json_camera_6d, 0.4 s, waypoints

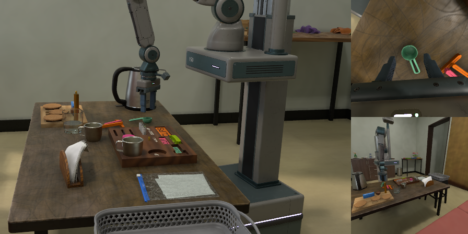R -114 -38 1875, -4 97 25, -50 20 -84, 57. Base. Camera 512, 4 -97 -26
{"arm": {"position": [-0.114, -0.038, 1.875], "rotation": [0.866, 0.161, -0.474, -0.499, 0.201, -0.843], "gripper": 0.057}, "base": [0.000, 0.000, 0.000]}

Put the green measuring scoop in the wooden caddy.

{"arm": {"position": [-0.116, 0.004, 1.887], "rotation": [0.850, 0.168, -0.499, -0.525, 0.195, -0.829], "gripper": 0.057}, "base": [0.000, 0.000, 0.000]}
